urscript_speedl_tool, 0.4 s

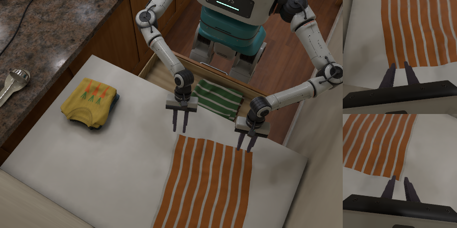R 31 1259 540, -6 90 -43, -99 0 14, 30. L 306 1265 452, -7 96 -28, -97 0 23, 32. Base. Camera 2121, 0 90 44, 100 0 0

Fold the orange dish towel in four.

speedl(in_tool([0.026, -0.039, 0.036, -0.03, 0.02, 0.03]), a=5) # right
rq_move(195) # right
speedl(in_tool([-0.005, -0.050, 0.020, 0.01, -0.07, -0.03]), a=5) # left
rq_move(191) # left
set_base([0.000, 0.000, 0.000])
